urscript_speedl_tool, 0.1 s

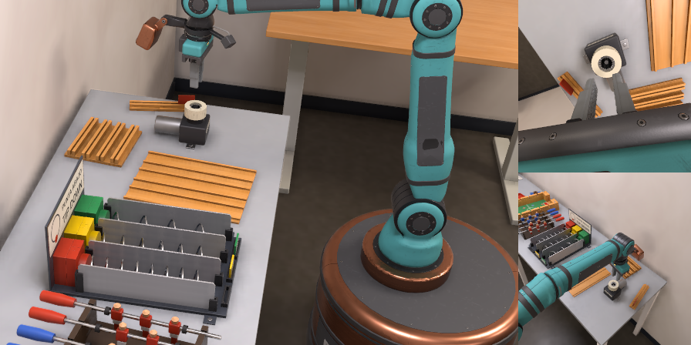R -66 1045 1855, 0 100 -1, -24 -1 -97, 24. Base. Camera 2013, 5 58 81, 100 -9 0

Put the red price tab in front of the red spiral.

speedl(in_tool([-0.078, -0.227, 0.047, 0.04, 0.03, -0.63]), a=5)
rq_move(200)
set_base([0.000, 0.000, 0.00])
